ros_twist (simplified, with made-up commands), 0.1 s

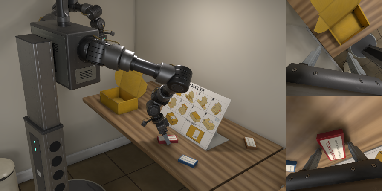R 394 -418 18, 32 -25 -91, 60 80 -1, 78. L 476 243 341, 14 -9 -99, -85 -52 -8, 75. Base. Camera -686 -1290 887, 65 64 -41, 71 -70 3

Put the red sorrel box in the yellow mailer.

right_twist: {linear: {x: 0.000, y: 0.000, z: 0.000}, angular: {x: 0.00, y: 0.00, z: 0.00}}
right_gripper: {position: 0.054}
left_twist: {linear: {x: 0.000, y: 0.000, z: 0.000}, angular: {x: 0.00, y: 0.00, z: 0.00}}
left_gripper: {position: 0.075}
cmd_vel: {linear: {x: 0.000, y: 0.000}, angular: {z: 0.00}}
